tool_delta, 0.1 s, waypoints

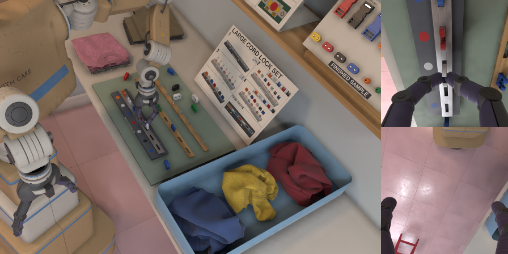R -211 803 413, 0 100 0, 63 0 77, 126, tips 0 -74 146, 0 74 147. L -11 1088 944, 5 99 -13, 86 3 51, 0, tips 0 9 146, 0 -8 147. Base. Camera 1153, 11 75 65, 99 -14 0

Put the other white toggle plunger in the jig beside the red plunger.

R500500500500500500500 L503499509500500500499t500496499i500506498 B500500499
